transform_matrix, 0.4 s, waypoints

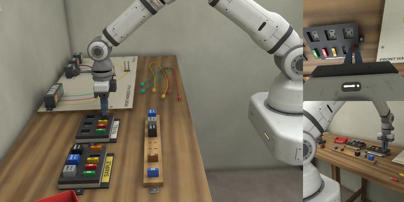R 678 -66 46, 2 0 -100, -3 -100 0, 8. Camera 533 1019 558, -2 -91 -41, -100 3 -4
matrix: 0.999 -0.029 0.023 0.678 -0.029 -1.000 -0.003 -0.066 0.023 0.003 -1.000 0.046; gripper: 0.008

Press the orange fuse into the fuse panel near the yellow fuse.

matrix: 1.000 -0.028 0.010 0.678 -0.028 -1.000 -0.003 -0.066 0.010 0.003 -1.000 0.028; gripper: 0.000
